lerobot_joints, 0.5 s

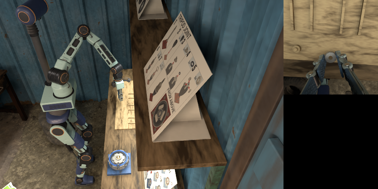R joints -55 54 -57 121 -112 -47 -60, 437 64 883, 1 0 -100, 24 -97 0, 28. Torso joints 420. Base. Camera 434 -1378 2135, 9 75 -65, 99 -14 -2
{"j1.pos": -55.0, "j2.pos": 54.0, "j3.pos": -56.9, "j4.pos": 120.6, "j5.pos": -112.1, "j6.pos": -47.0, "j7.pos": -59.6, "grip.pos": 20, "t1.pos": 419.7, "forward.pos": 0.0, "left.pos": 0.0, "turn_left.pos": 0.0}

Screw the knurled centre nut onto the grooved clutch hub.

{"j1.pos": -40.8, "j2.pos": 50.1, "j3.pos": -59.1, "j4.pos": 122.7, "j5.pos": -116.7, "j6.pos": -47.3, "j7.pos": -86.6, "grip.pos": 12, "t1.pos": 420.3, "forward.pos": -0.1, "left.pos": 0.0, "turn_left.pos": 0.0}
